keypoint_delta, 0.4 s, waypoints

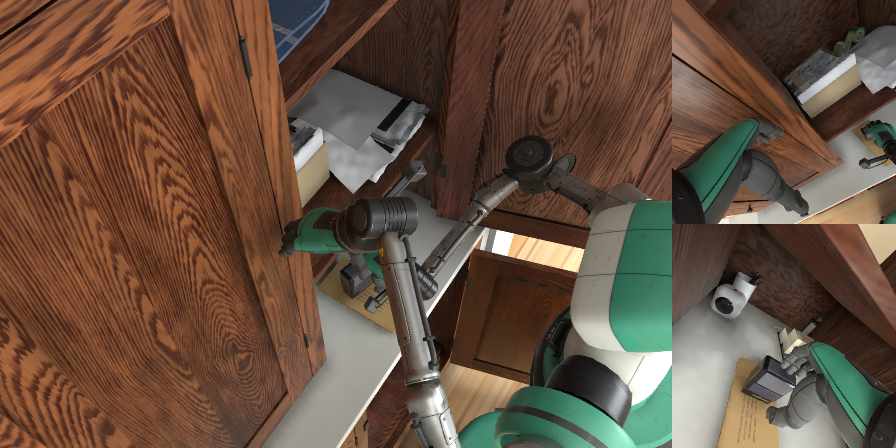R -2 1300 782, -16 96 22, -57 -27 78, 60, tips 15 8 124, 21 84 125, 5 82 127, -13 86 121, -27 88 109. L -54 836 538, 0 100 0, 82 0 -57, 96, tips 15 12 123, 21 -106 124, 4 -106 125, -13 -107 122, -28 -104 102. Camera 1423, -5 81 58, 100 6 0

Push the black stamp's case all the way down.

R556470449504501494498501502t500500500i500500500m499503498r500500500l500500500 L501499499500501500500501500
